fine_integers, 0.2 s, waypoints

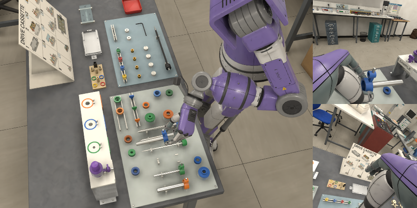R 355 2 479, 0 0 -100, 100 0 0, 96, tips 15 -12 123, 21 106 124, 4 106 125, -13 107 122. L 216 385 143, 60 22 -77, 28 -96 -5, 15, tips 15 -26 124, 15 -68 125, 6 -44 65, -10 -41 57. Base. Camera 191 944 1141, 6 -57 -82, -99 -11 0
35541,240,47944,-22207,-22211,25,9600,1493,-1205,12306,2111,10565,12424,395,10632,12532,-1255,10668,12163,21616,38549,14269,-28022,-3715,-9977,1478,1525,-2607,12399,1472,-6815,12541,630,-4354,6456,-979,-4149,5710,0,0,0

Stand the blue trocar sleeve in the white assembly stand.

35537,279,47966,-22209,-22218,31,9600,1492,-1200,12307,2112,10562,12425,393,10631,12533,-1256,10666,12164,24546,38186,16251,-29300,44,-6276,30,1700,-4381,11902,1834,-4979,12029,628,-4353,6331,-977,-4172,5608,-10,-3,1
